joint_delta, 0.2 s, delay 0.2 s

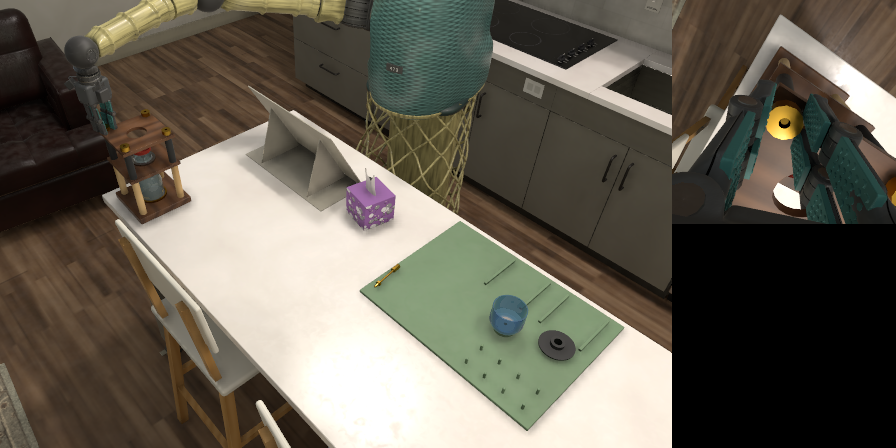R joints 108 45 63 49 109 87 -89, 929 -598 288, 0 0 -100, -100 1 0, 25. Torso joints 763. Base. Camera 1840 761 1250, -63 -38 -67, -52 85 1

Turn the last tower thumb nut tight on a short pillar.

R510497475502517492879475 B500500500
